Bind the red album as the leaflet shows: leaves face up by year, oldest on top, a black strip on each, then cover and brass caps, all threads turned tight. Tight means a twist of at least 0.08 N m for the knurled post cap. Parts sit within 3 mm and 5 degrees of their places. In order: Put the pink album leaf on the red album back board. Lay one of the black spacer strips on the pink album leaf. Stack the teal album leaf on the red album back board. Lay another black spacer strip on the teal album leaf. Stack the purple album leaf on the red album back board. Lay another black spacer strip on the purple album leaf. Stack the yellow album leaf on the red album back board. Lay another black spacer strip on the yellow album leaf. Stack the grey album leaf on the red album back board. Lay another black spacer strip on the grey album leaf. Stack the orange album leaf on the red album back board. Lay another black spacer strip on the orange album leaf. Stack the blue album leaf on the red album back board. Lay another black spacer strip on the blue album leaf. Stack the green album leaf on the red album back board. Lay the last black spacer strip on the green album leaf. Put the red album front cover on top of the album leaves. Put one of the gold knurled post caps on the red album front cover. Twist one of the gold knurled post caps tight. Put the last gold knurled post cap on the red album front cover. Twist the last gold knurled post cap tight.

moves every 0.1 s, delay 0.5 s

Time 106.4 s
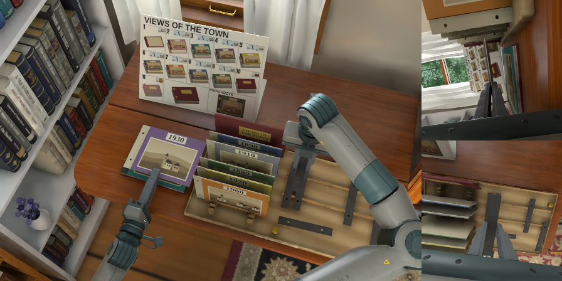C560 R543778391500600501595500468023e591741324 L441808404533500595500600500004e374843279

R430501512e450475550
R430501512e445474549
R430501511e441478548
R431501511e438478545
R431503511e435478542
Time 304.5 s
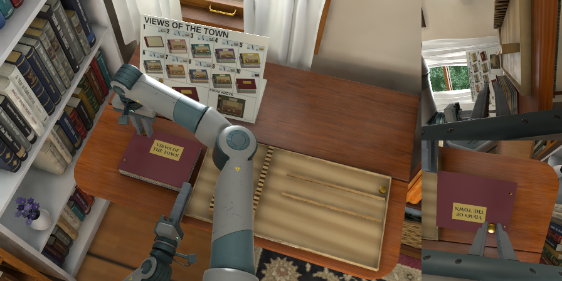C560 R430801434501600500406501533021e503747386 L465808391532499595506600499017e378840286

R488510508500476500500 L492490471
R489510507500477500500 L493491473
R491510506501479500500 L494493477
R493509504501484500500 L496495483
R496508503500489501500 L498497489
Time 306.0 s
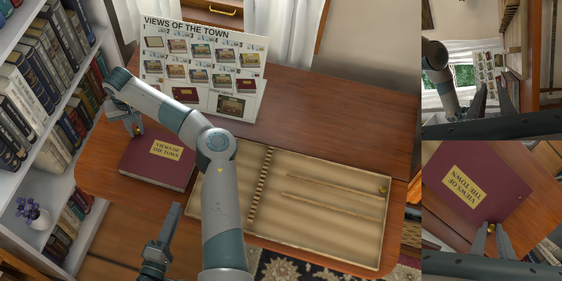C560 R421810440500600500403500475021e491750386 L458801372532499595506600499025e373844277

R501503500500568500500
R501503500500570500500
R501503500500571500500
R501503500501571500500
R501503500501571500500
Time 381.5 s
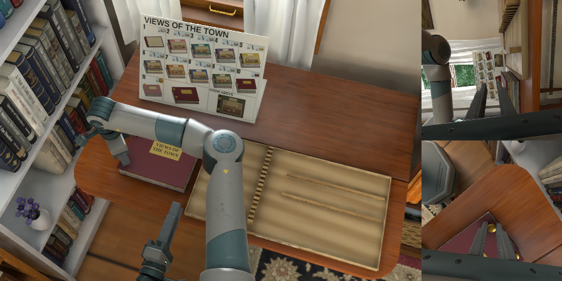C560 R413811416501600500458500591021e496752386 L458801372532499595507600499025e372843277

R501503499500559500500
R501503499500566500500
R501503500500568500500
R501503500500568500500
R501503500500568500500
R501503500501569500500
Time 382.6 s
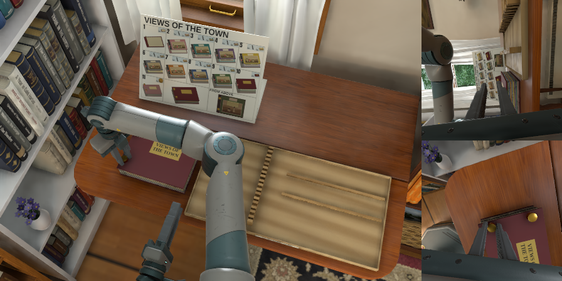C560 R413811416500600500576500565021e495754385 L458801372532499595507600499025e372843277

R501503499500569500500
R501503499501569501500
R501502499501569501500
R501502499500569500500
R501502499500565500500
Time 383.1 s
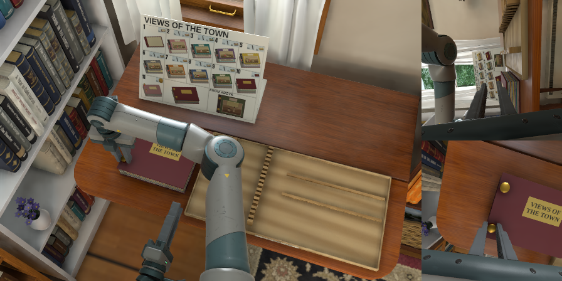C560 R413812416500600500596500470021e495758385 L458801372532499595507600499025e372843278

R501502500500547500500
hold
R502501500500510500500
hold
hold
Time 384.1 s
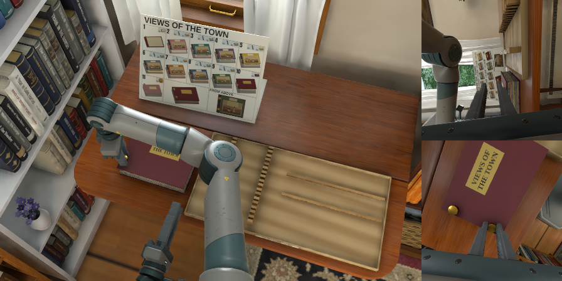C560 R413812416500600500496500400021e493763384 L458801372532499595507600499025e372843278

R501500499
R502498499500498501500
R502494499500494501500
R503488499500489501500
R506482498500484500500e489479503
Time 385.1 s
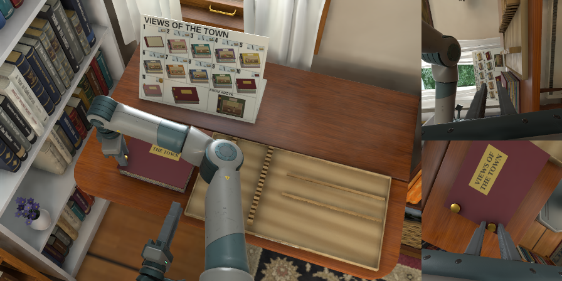C560 R413809416500600500507500400030e494760385 L458801372532499595507600499025e372843278

R523481492499484500500e507474501
R517486494499489500500e501481500 L501501500
R511492496499493500500
hold
hold
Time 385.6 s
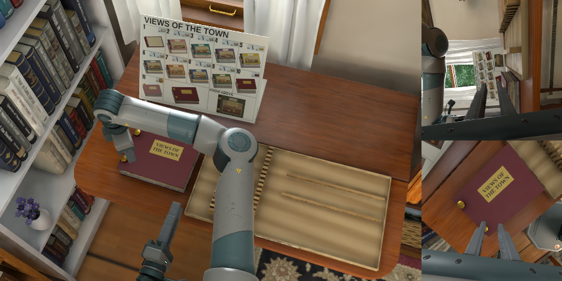C560 R423797413500600501539501408030e506747385 L458801372532499595507600499025e372843277

hold
hold
hold
hold
hold
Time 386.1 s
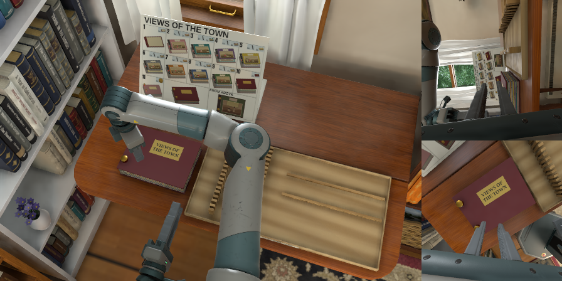C560 R427793411500600501548501413030e511743385 L458801372532499595507600499025e372843277

hold
hold
hold
hold
hold
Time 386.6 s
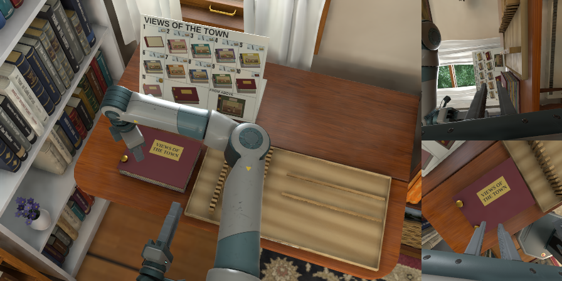C560 R427793411500600500548500413030e511743385 L458801372532499595507600499025e372843278

hold
hold
hold
hold
hold
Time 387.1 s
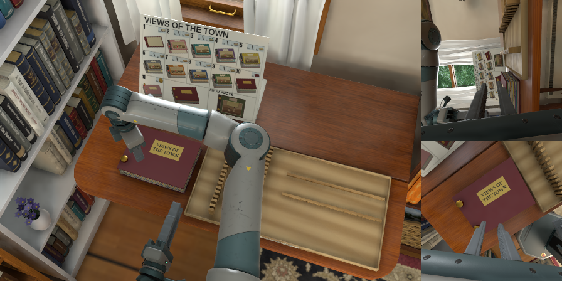C560 R427793411500600500548500413030e511743385 L458801372532499595507600499025e372843278

done
